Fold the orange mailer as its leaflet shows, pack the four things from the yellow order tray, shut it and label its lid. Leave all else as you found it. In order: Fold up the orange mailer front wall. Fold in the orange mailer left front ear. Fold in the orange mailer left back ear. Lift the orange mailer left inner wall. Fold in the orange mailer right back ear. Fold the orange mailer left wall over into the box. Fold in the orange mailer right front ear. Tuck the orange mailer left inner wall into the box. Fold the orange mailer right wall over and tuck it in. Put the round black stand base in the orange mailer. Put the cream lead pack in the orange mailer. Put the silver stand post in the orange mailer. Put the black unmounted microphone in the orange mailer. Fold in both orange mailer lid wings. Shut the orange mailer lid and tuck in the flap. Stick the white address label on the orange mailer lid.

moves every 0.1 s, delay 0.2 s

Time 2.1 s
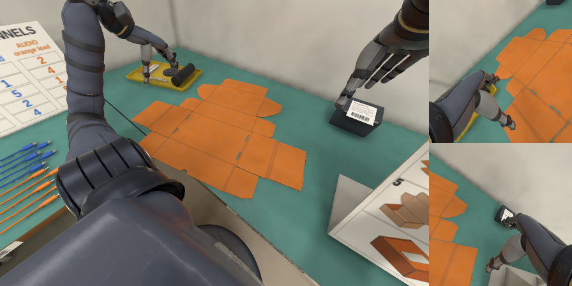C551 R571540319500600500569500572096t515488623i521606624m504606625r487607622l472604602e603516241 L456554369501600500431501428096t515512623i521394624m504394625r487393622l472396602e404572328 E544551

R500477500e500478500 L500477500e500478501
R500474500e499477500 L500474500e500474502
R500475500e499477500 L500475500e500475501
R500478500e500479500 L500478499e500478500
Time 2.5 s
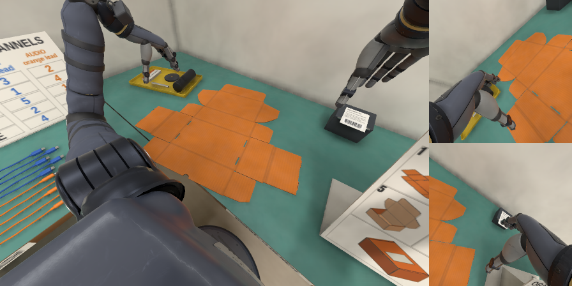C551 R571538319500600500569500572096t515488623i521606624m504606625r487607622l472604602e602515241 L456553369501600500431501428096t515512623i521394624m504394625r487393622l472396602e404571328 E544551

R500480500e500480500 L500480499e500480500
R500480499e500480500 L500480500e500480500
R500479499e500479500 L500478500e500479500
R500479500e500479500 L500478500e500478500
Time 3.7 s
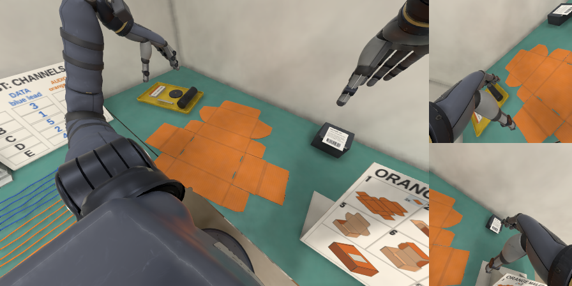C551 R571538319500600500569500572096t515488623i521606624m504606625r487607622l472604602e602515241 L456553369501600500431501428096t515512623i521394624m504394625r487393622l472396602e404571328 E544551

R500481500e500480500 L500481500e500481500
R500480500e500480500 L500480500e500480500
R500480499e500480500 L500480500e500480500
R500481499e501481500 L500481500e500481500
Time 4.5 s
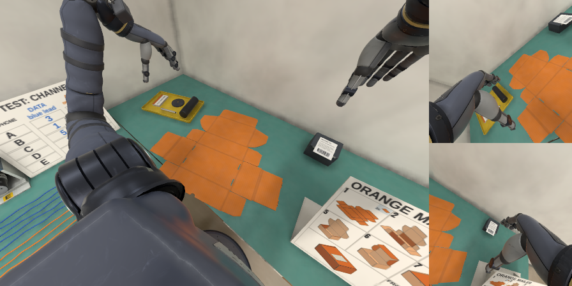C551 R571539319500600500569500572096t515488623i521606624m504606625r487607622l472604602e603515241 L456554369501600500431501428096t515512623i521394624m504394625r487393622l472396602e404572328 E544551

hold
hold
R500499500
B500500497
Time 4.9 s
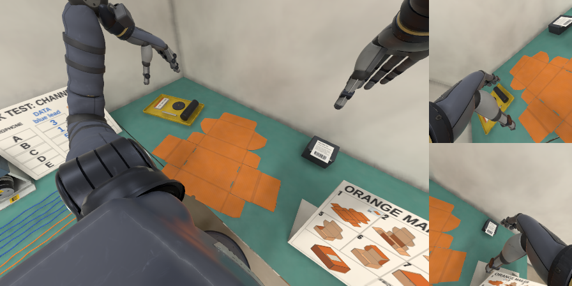C551 R571540319500600500569500572096t515488623i521606624m504606625r487607622l472604602e603516241 L456555369501600500431501428096t515512623i521394624m504394625r487393622l472396602e404573327 E544551

B500500489
B500500477
L502499500 B500500466
R503500499 B500500457
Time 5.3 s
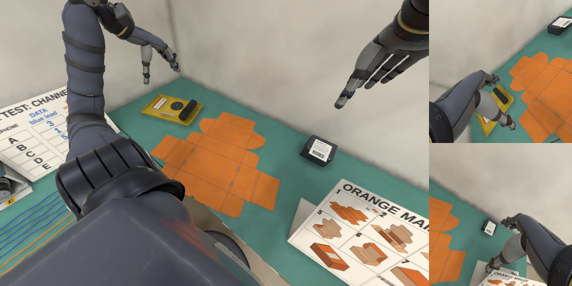C551 R571540319500600500569500572096t515488623i521606624m504606625r487607622l472604602e603516241 L456555369501600500431501428096t515512623i521394624m504394625r487393622l472396602e405573327 E544551

B500500449
L501499499 B500500442
L501499499 B500500435
B500500429
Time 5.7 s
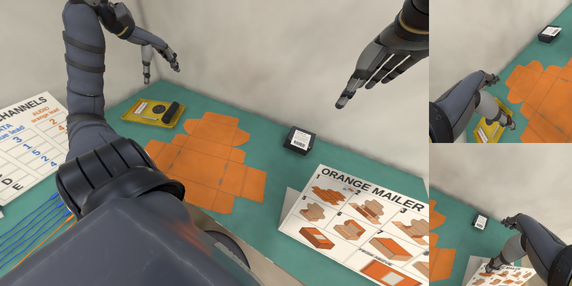C551 R571540319500600500569500572096t515488623i521606624m504606625r487607622l472604602e603516241 L456554369501600500431501428096t515512623i521394624m504394625r487393622l472396602e404572327 E544551

R501500499 B500500425
B500500423
B500500422
R500499499 B500500422
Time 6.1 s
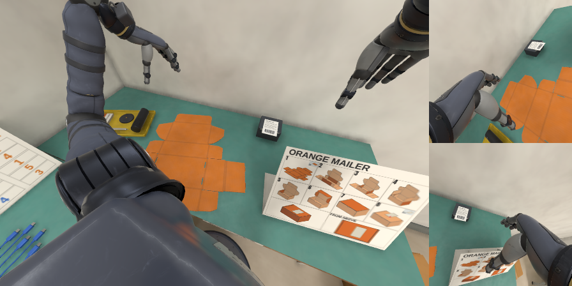C551 R571540319500600500569500572096t515488623i521606624m504606625r487607622l472604602e603516240 L456554369501600500431501428096t515512623i521394624m504394625r487393622l472396602e404572327 E544551

L500500500 B500500423
B500500426
B500500430
L500499499 B500500436
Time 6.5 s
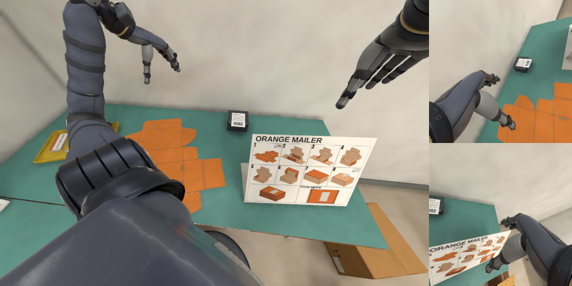C551 R571540319500600500569500572096t515488623i521606624m504606625r487607622l472604602e603516241 L456555369501600500431501428096t515512623i521394624m504394625r487393622l472396602e404572328 E544551

B500500443
B500500452
L498500500 B500500461
R498500500 L498500500 B500500470
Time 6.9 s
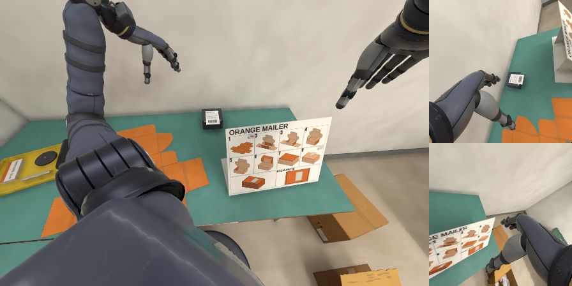C551 R571540319500600500569500572096t515488623i521606624m504606625r487607622l472604602e603516241 L456554369501600500431501428096t515512623i521394624m504394625r487393622l472396602e404572328 E544551

B500500480
B500500490
R499499501 L498500499 B496500498
B486500501
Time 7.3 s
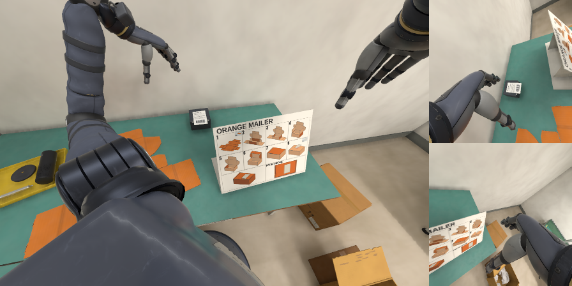C551 R571540319500600500569500572096t515488623i521606624m504606625r487607622l472604602e603516241 L456554369501600500431501428096t515512623i521394624m504394625r487393622l472396602e404572328 E544551

B473500501
B460500500
B451500500
B444500501
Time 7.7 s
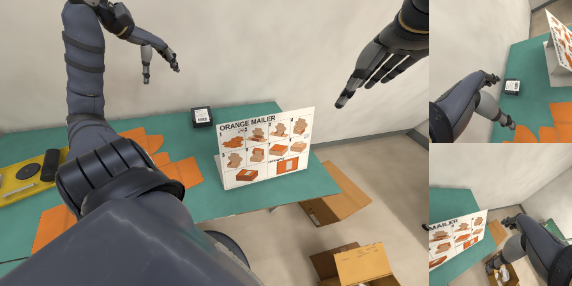C551 R571540319500600499569501572096t515488623i521606624m504606625r487607622l472604602e602516240 L456555369500600500431500428096t515512623i521394624m504394625r487393622l472396602e403572326 E544551

B439500501
B438500500
B439500500
B443500500
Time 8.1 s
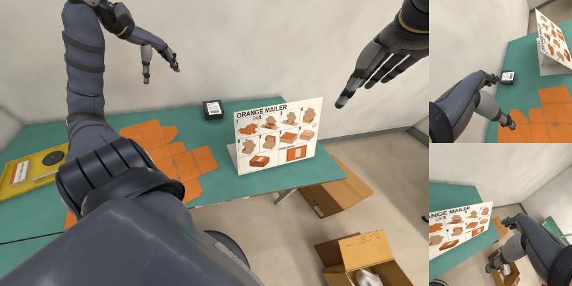C551 R571540319500600500569500572096t515488623i521606624m504606625r487607622l472604602e603516241 L456554369501600500431501428096t515512623i521394624m504394625r487393622l472396602e404572327 E544551

B450500500
B460500500
B472500500
B484500500
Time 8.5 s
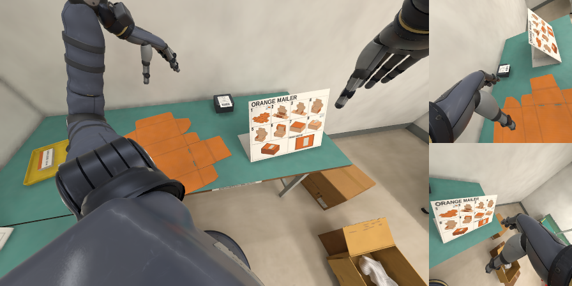C551 R571539319500600500569500572096t515488623i521606624m504606625r487607622l472604602e604516242 L456554369501600501431501428096t515512623i521394624m504394625r487393622l472396602e405573329 E544551

B495500502
B500500507
B501500515
B500500525
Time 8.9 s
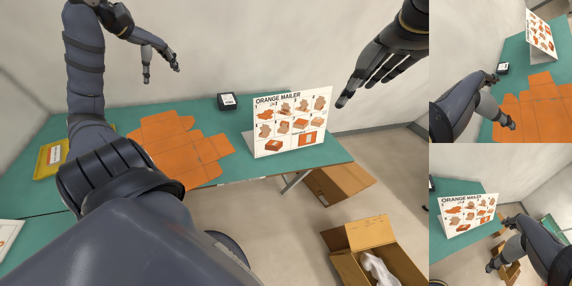C551 R571540319500600500569500572096t515488623i521606624m504606625r487607622l472604602e603516241 L456554369501600500431501428096t515512623i521394624m504394625r487393622l472396602e404573327 E544551

R496499499 L497499499 B500500533
B500500541
L499500500 B500500548
B500500555
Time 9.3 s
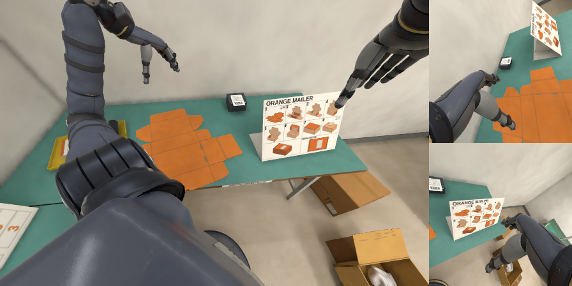C551 R571540319500600500569500572096t515488623i521606624m504606625r487607622l472604602e603516241 L456554369501600500431501428096t515512623i521394624m504394625r487393622l472396602e404572328 E544551

L499500500 B500500561
B500500566
R498499500 B500500570
B500500574
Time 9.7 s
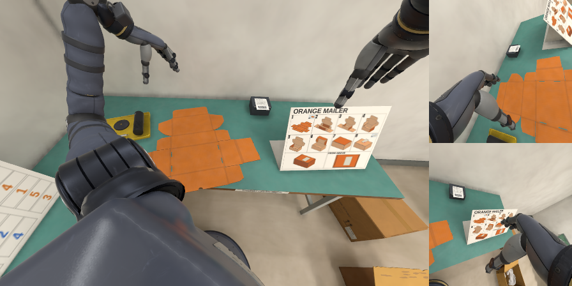C551 R571540319500600500569500572096t515488623i521606624m504606625r487607622l472604602e602516241 L455554369501600500431501428096t515512623i521394624m504394625r487393622l472396602e404573327 E544551

L500500499 B500500578
B500500580
B500500581
B500500581
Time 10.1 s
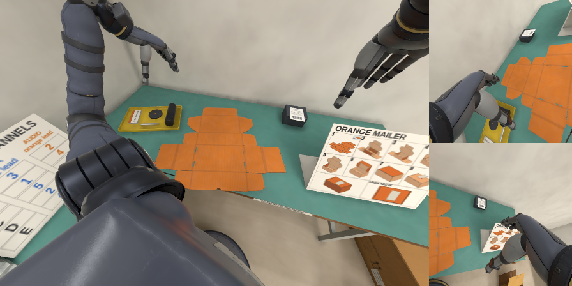C551 R571540320500600500569500572096t515488623i521606624m504606625r487607622l472604602e602516241 L455554369501600500431501428096t515512623i521394624m504394625r487393622l472396602e404573327 E544551

B500500580
B500500578
B500500576
B500500573
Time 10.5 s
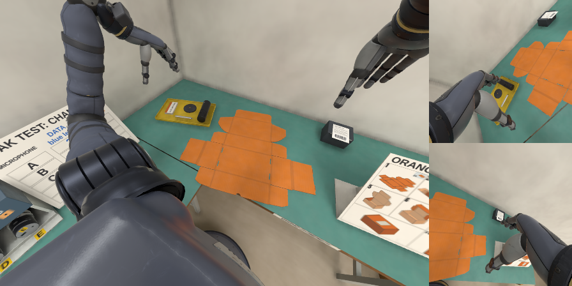C551 R571540320500600500569500572096t515488623i521606624m504606625r487607622l472604602e603516241 L455554369501600500431501428096t515512623i521394624m504394625r487393622l472396602e404573327 E544551

B500500568
B500500562
B500500557
R501500499 B500500550
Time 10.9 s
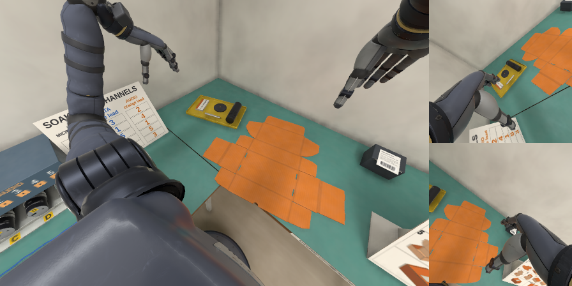C551 R571540320500600500569500572096t515488623i521606624m504606625r487607622l472604602e603516241 L455554369501600500431501428096t515512623i521394624m504394625r487393622l472396602e404573327 E544551

L501499500 B500500543
R501500499 B500500535
L502500500 B500500527
R502500499 B500500519
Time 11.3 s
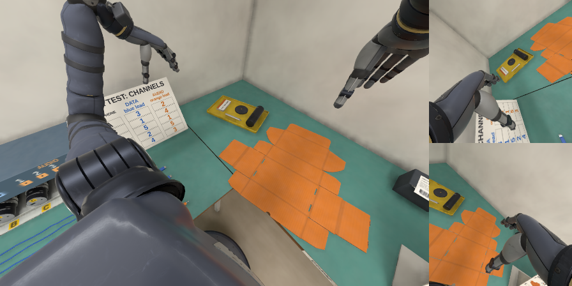C551 R571540319500600500569500572096t515488623i521606624m504606625r487607622l472604602e603516241 L455554369501600500431501428096t515512623i521394624m504394625r487393622l472396602e404573327 E544551

B500500511
L502499499
R501500499
hold
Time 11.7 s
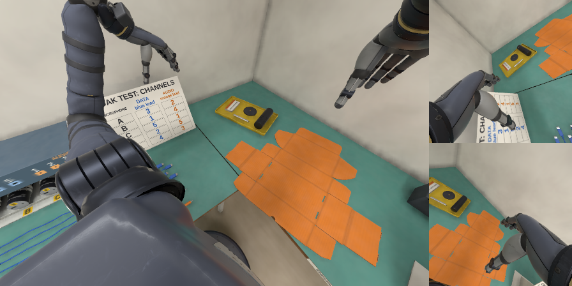C551 R571540319500600500569500572096t515488623i521606624m504606625r487607622l472604602e603516241 L456554369501600500431501428096t515512623i521394624m504394625r487393622l472396602e404572327 E544551

hold
L499500500
hold
hold
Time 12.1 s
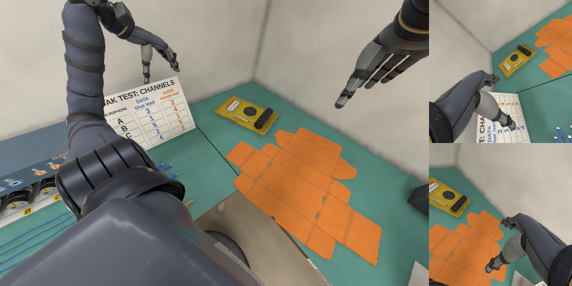C551 R571540319500600500569500572096t515488623i521606624m504606625r487607622l472604602e603516241 L456554369501600500431501428096t515512623i521394624m504394625r487393622l472396602e404572328 E544551

hold
E493500
E471500
E438501
E407501
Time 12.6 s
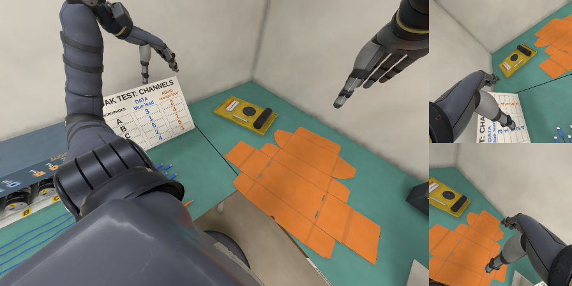C551 R568540322500600500566500575096t515488623i521606624m504606625r487607622l472604602e602516245 L451554368501600500433501425096t515512623i521394624m504394625r487393622l472396602e401572324 E542551

E388501
E388501
E407501
E440501
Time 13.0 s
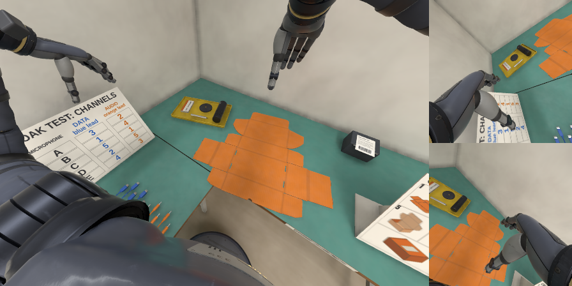C551 R523540343500600500529500596096t515488623i521606624m504606625r487607622l472604602e587516287 L397554335501600501471501404096t515512623i521394624m504394625r487393622l472396602e370572274 E517551

hold
hold
hold
hold
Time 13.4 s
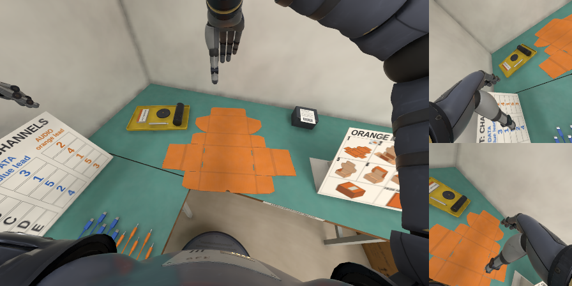C552 R499540345500600500509500600096t515488623i521606624m504606625r487607622l472604602e573516304 L378554312500600501491501400096t515512623i521394624m504394625r487393622l472396602e364572247 E505552

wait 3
R499501500
R497503499499499502500
R494505497497498505500
R490508496496498507500e504505501
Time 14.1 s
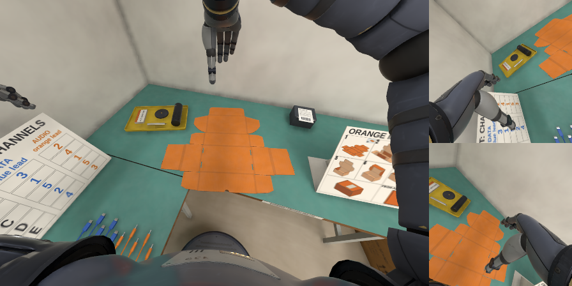C552 R498540345499600499508501600096t515488623i521606624m504606625r487607622l472604602e573516305 L378554311500600501492501400096t515512623i521394624m504394625r487393622l472396602e364572247 E505552

R487511494495497510500e504506502
R483512491493496513500e506511503
R479513488490496515500e506513503
R476514485489496518500e506516504
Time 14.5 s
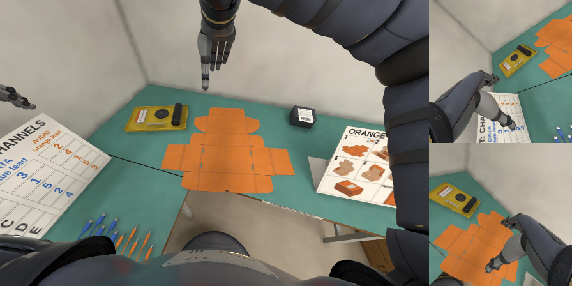C552 R492545342484598491502509600096t515488623i521606624m504606625r487607622l472604602e575520306 L378554311500600501492501400096t515512623i521394624m504394625r487393622l472396602e364572247 E505552

R474512482487496520500e507517504
R473509479484497522500e510519503
R472506476482498525500e510522503
R472501474479499527500e510524503
